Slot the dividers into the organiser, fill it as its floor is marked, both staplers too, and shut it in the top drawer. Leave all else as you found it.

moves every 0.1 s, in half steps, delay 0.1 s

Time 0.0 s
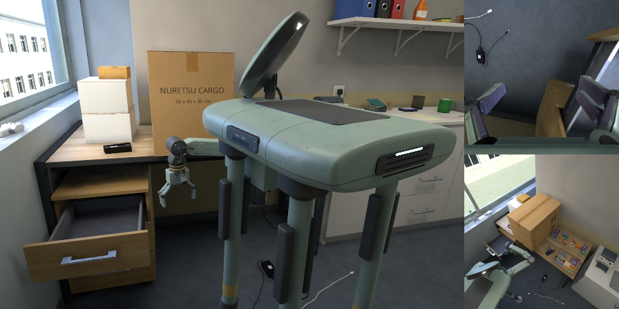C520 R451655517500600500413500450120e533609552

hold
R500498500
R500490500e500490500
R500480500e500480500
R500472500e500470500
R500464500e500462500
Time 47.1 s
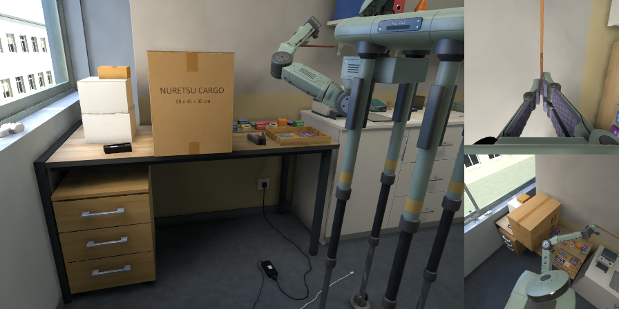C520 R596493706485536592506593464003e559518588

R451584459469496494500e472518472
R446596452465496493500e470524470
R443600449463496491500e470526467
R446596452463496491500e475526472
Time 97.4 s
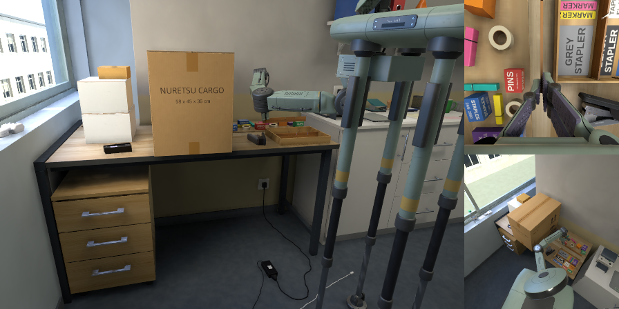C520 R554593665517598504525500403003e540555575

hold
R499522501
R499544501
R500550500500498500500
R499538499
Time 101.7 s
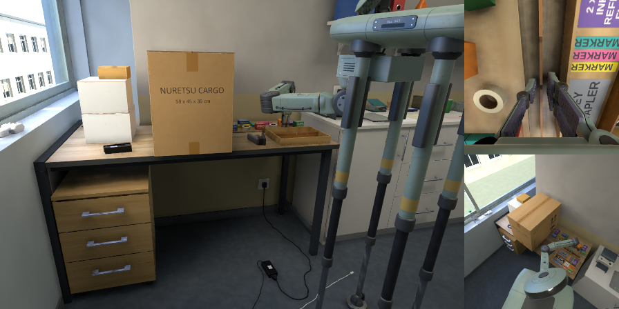C520 R584611673500600500525500403020e550560590

R500500500501500499480
hold
hold
hold
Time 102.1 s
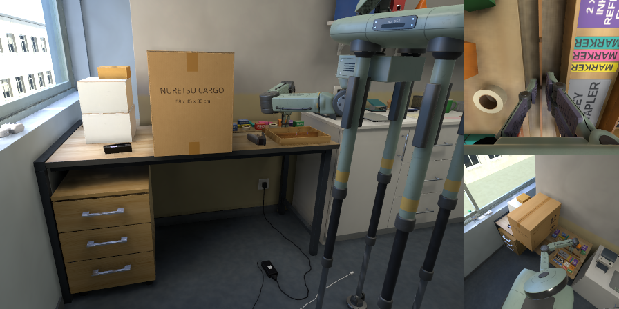C520 R584611673500600501525501403011e550560590

hold
hold
hold
hold
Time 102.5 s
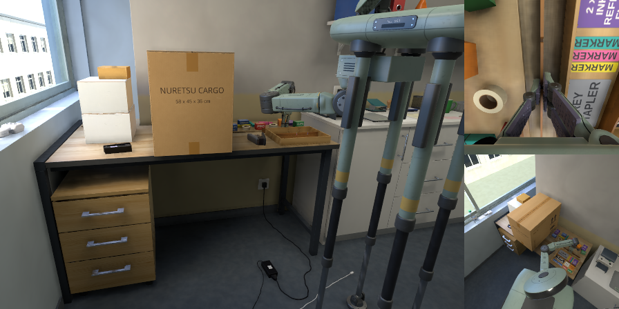C520 R584611673500600501525501403003e550560590

R500494500
R500472500
R501446499
R504434487
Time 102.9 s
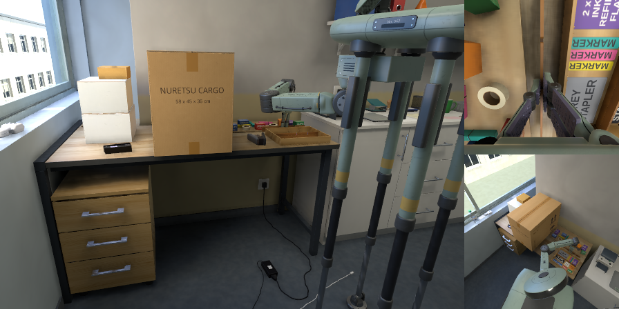C520 R584607673500600501525501403003e550559590

R509436472e487462487
R517456443499500499500
R527476414e462466448
R533490400e460476438
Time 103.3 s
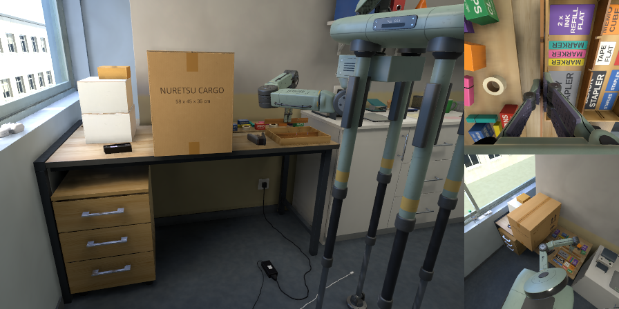C520 R587596664500600501525501403003e547553587

R533490397499500496500
R535494397
R534496398
R530506408
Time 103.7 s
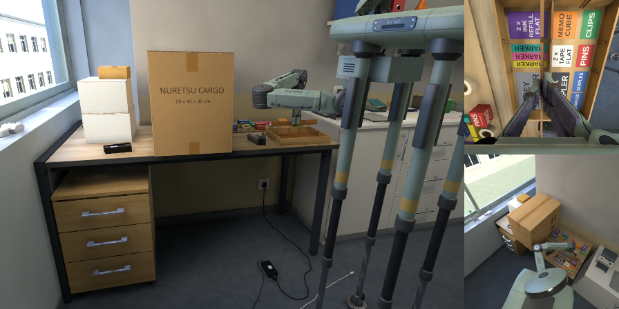C520 R594594642502600502525501403003e539551573

R524516422497500497500
R520526441
R516530456e487460467
R509520477
